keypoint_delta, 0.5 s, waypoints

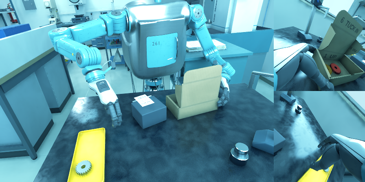R -113 351 461, 0 100 1, 50 1 -87, 61, tips 15 9 124, 21 85 125, 4 85 125. L 318 435 687, -87 41 -27, -30 0 95, 96, tips 15 21 118, 21 -116 118, 4 -113 121. Base. Camera 477, -4 48 88, 100 8 0

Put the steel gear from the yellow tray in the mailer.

R406565393501499506497499493t500500500i501499500m500500500 L500500500500500500500500500t501497502i500502501m500502500 B500500500
